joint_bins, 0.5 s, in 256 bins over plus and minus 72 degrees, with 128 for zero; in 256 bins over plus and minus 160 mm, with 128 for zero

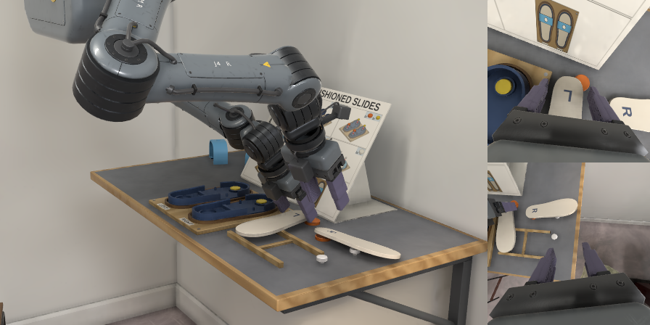R joints -55 41 37 133 -55 -28 -118, 278 -408 967, 48 12 -87, 26 -97 1, 52. L joints 34 -3 -86 71 -6 -80 -81, 423 -123 831, 53 9 -85, 17 -99 0, 76. Torso joints 540. Base. Camera -494 -1353 1361, 51 82 -26, 85 -53 1

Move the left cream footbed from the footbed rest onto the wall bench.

128 128 128 128 128 128 128 140 128 128 128 128 128 128 128 125 128 128 128 128
